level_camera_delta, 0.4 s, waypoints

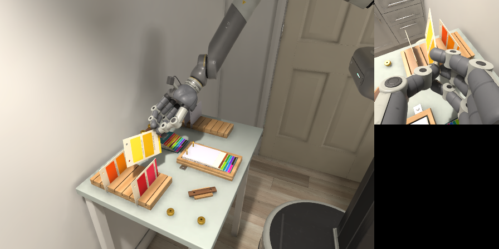R -95 440 680, -60 57 -55, -62 10 78, 0, tips 0 -7 174, 30 -2 173, 0 12 178, -30 -1 173. Base. Camera 599, 0 53 85, 100 1 0

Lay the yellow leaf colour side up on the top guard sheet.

R562511529456533485500t500514493i500500499m500481492r500501500 B500500500
